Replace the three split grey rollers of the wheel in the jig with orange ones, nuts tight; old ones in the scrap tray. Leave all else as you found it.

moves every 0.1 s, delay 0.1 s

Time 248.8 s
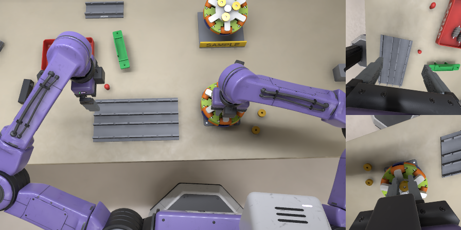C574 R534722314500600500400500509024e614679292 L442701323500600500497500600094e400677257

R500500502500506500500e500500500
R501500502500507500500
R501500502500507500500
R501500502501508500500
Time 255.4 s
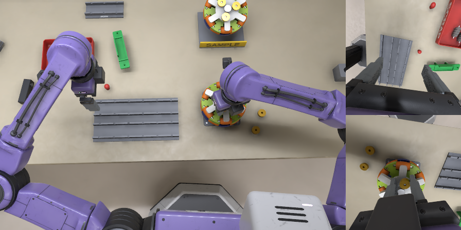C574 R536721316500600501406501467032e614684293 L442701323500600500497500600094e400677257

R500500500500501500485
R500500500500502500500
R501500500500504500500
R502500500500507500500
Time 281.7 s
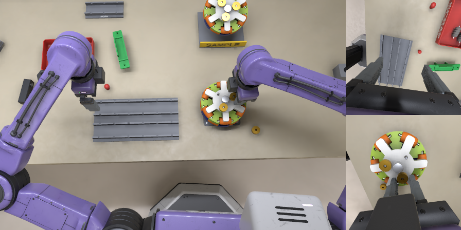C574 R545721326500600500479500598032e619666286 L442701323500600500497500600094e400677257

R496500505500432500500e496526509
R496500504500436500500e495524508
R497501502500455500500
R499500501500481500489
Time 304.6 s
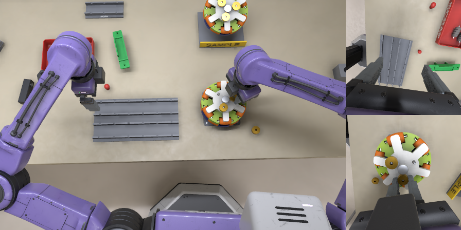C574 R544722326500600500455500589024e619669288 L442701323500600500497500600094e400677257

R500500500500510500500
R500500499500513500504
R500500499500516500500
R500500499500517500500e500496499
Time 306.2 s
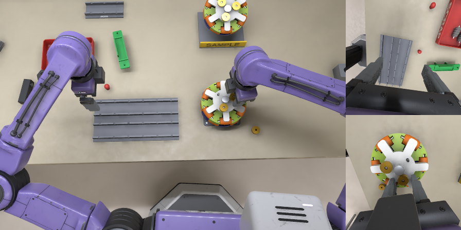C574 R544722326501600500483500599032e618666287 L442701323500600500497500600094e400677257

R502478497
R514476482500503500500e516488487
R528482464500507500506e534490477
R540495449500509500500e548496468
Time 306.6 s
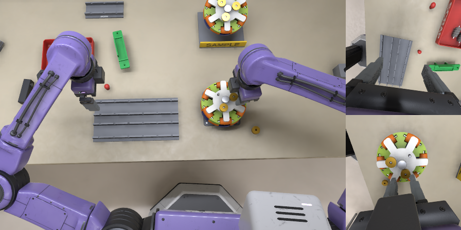C574 R548715321500600500486500599039e623662283 L442701323500600500497500600094e400677257

R543506445499510500500e551501464
R533528457499507500500e539513475
R519547475499504500500e524522489
R507553490e511525501
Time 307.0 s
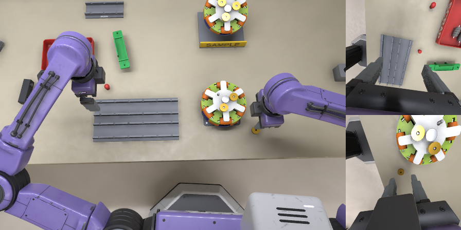C574 R560719306500600501495499600038e636663274 L442701323500600500497500600094e400677257

R502543497
R501525499
hold
hold
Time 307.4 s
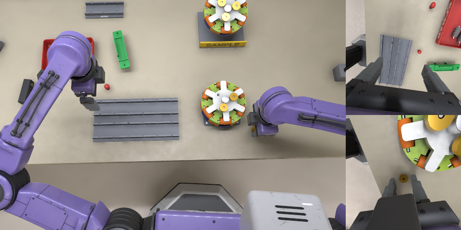C574 R561733304500600500495500600038e639671275 L442701323500600500497500600094e400677257

hold
hold
R500509500
R499517499
R499522499
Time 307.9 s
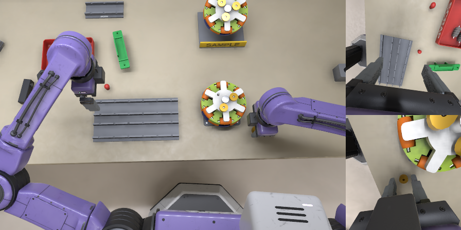C574 R561735304500600500495500600038e639671275 L442701323500600500497500600094e400677257

R499519500
R500512500
hold
hold
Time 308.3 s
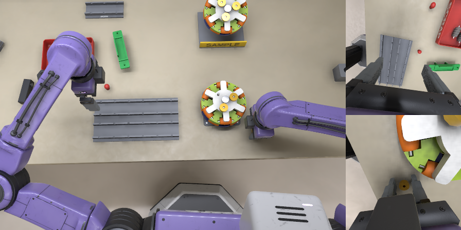C574 R560741304500600500495500600038e638674276 L442701323500600500497500600094e400677257

R500500500
hold
R500500500500500500477
hold
hold
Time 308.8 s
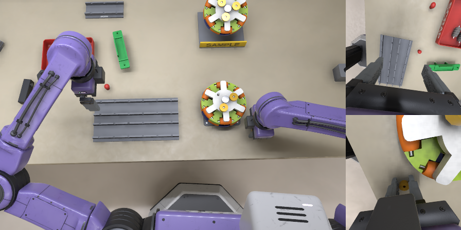C574 R560741304500600500495500600025e639674276 L442701323500600500497500600094e400677257

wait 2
R500498500
R500495500
R500485500e501496498
R500474500e502491496
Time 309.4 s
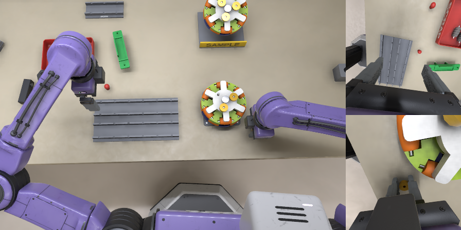C574 R560740304500600500495500600025e639674276 L442701323500600500497500600094e400677257

R500457500e500482494
R499444501e498473492
R493438506e490468496
R483442512e479469504
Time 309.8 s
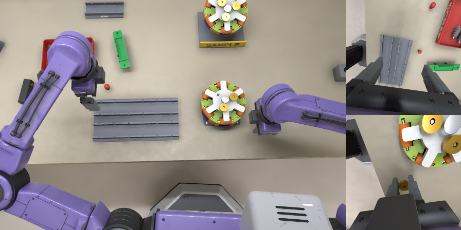C574 R560725305500600500495500600025e639668274 L442701323500600500497500600094e400677257

R467460524499499500500e464476518
R453480534500498500500e451486529
R445494541500498500500e442495534
R443500543501498500500e440501532
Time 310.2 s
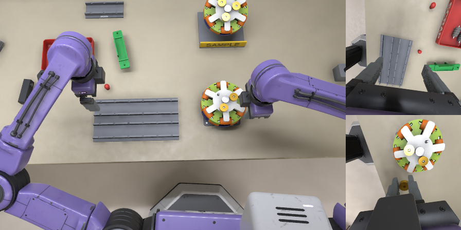C574 R548712313500600499494501600025e628659279 L442701323500600500497500600094e400677257

R448503539501498501500e444505526
R456506532e451508520
R471513521
R486518511
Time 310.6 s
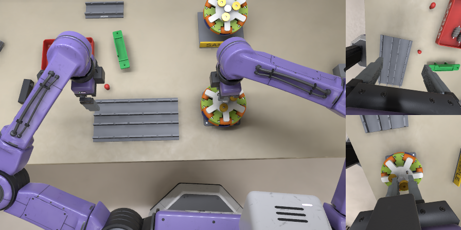C574 R531713327501600499492501600025e607660289 L442701323500600500497500600094e400677257

R496516504
hold
hold
R500500499500499500500
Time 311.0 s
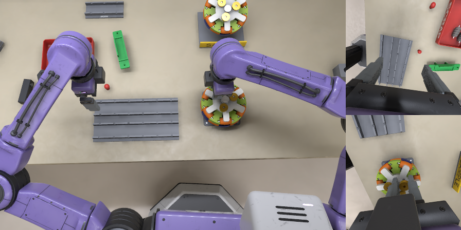C574 R529717328500600500492500600025e604663291 L442701323500600500497500600094e400677257

hold
hold
R501500500
R501501500
R501502500
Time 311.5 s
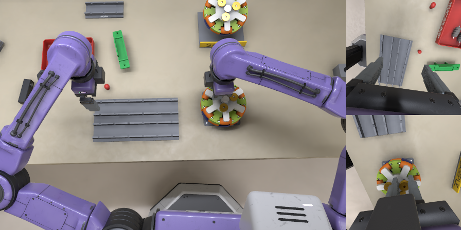C574 R529717328500600500491500600025e604663291 L442701323500600500497500600094e400677257

R501503499
R500504499
R500505500
R500506500
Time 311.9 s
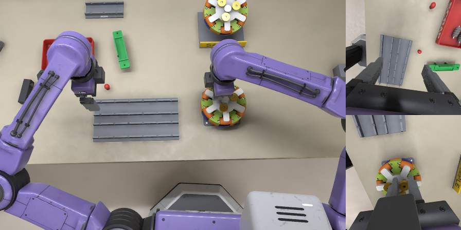C574 R529718328500600500491500600025e604663291 L442701323500600500497500600094e400677257

R500507500
R500509500
R500500501
hold
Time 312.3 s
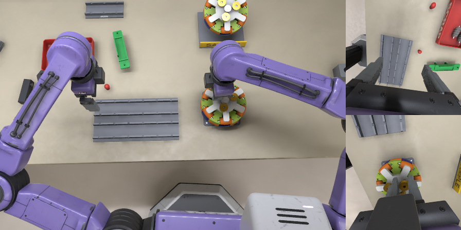C574 R529718328500600501491499600025e604663291 L442701323500600500497500600094e400677257

hold
hold
hold
hold
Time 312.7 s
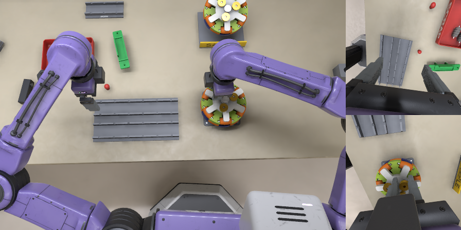C574 R529718328500600500491500600025e604663291 L442701323500600500497500600094e400677257

R500498499
R500496499
hold
hold
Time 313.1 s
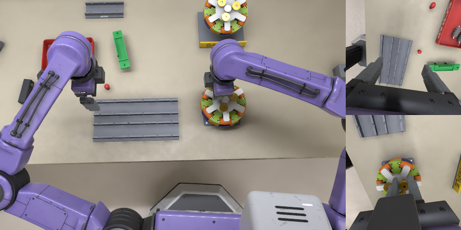C574 R529717328500600500491500600025e604662290 L442701323500600500497500600094e400677257

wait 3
R500501500
R500502500
R500504500
R500504500
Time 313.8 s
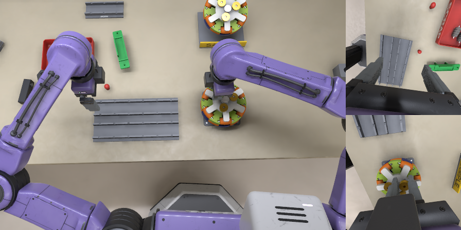C574 R529718328500600500491500600025e604662290 L442701323500600500497500600094e400677257

R500505500
R501506500
R501507500
hold
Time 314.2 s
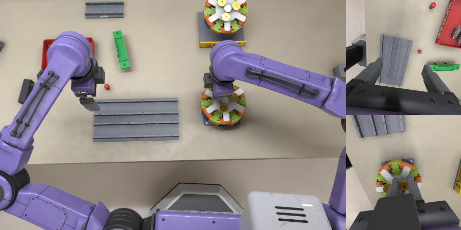C574 R529719328500600500491500600025e604663291 L442701323500600500497500600094e400677257

R501502500
hold
hold
R501500501500523500500e498493498
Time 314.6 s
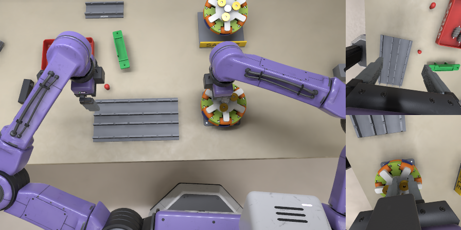C574 R529721328500600500491500600025e604664291 L442701323500600500497500600094e400677257

R501500503500547500500
R502500504500564500500e493478492
R503500504500568500500e492477491
R504500503500569500500e492477490
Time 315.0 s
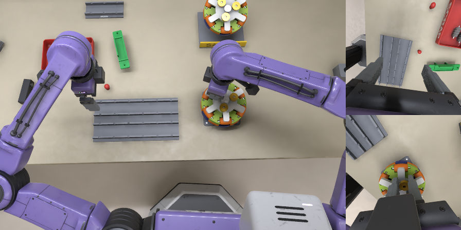C574 R529721329500600500544500590025e603659289 L442701323500600500497500600094e400677257

R505500502500566500500e491476489
R504500501500553500500e492480490
R503500500500539500500e494486493
R502500499500528500500
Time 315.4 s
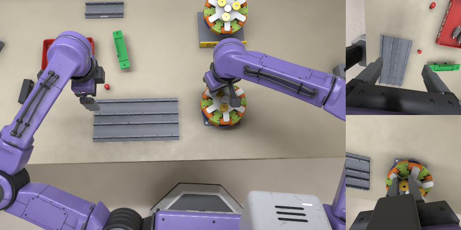C574 R530721331500600500594500533025e600650285 L442701323500600500497500600094e400677257

R502500499500524500500
R502500499500523500500
R502500499500522500500
R501500499500515500500
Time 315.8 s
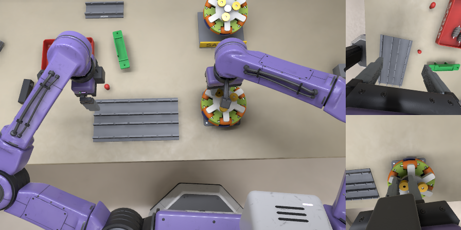C574 R531721331500600501600500508025e599648284 L442701323500600500497500600094e400677257

hold
hold
R500500499500501500500
hold
R500500499500499500515
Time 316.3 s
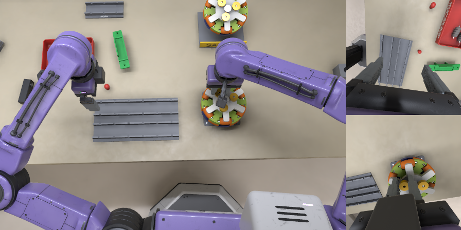C574 R531721331500600501600500498025e598646283 L442701323500600500497500600094e400677257

R499500498500492500507e503505503
R499500499500485500500
R498500500500480500500
R498500500500478500500
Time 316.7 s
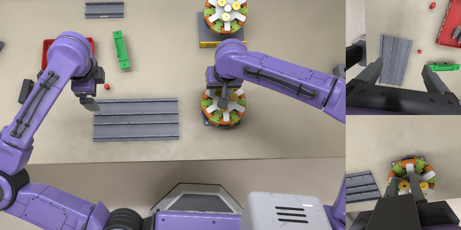C574 R531721330500600501600500506032e599647284 L442701323500600500497500600094e400677257

R498500499500477500500
R498500499500475500500e504511506
R498500498500462500500
R497500498500447500500e507521511
